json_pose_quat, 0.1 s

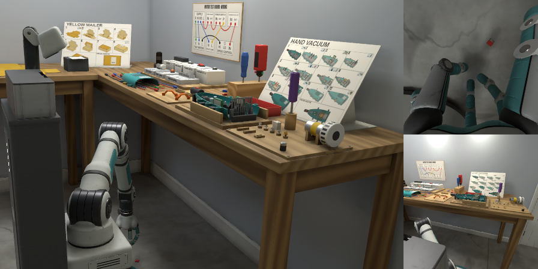R 334 474 140, -1 -1 -100, 59 -81 0, 28, tips 0 -22 146, 113 -36 129, 13 18 147, -13 18 147, -113 -36 129. Base. Camera -221 -1229 1179, 46 84 -27, 88 -47 4
{"arm": {"position": [0.334, 0.474, 0.140], "rotation": [0.001, 0.950, 0.312, -0.006], "gripper": 0.028, "thumb": [0.000, -0.022, 0.146], "index": [0.113, -0.036, 0.129], "middle": [0.013, 0.018, 0.147], "ring": [-0.013, 0.018, 0.147], "little": [-0.113, -0.036, 0.129]}, "base": [0.000, 0.000, 0.000]}

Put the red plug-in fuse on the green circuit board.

{"arm": {"position": [0.369, 0.493, 0.110], "rotation": [-0.001, 0.950, 0.313, -0.002], "index": [0.112, -0.036, 0.129], "middle": [0.013, 0.017, 0.147], "little": [-0.112, -0.036, 0.129]}}
